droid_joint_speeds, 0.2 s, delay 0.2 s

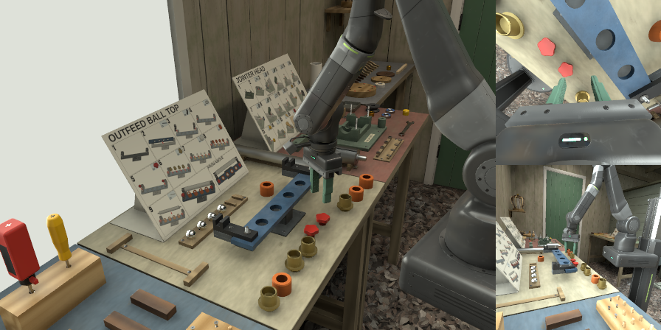R joints -9 42 108 0 30 -58, 453 -4 76, 0 0 -100, 92 -38 0, 48. Torso joints 502. Base. Camera -100 785 633, 65 -62 -44, -71 -70 -4

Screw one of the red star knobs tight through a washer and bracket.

[-0.06, 0.12, 0.06, -0.01, -0.18, -0.07, 0.56, 0.000, 0.000, 0.000, 0.00]
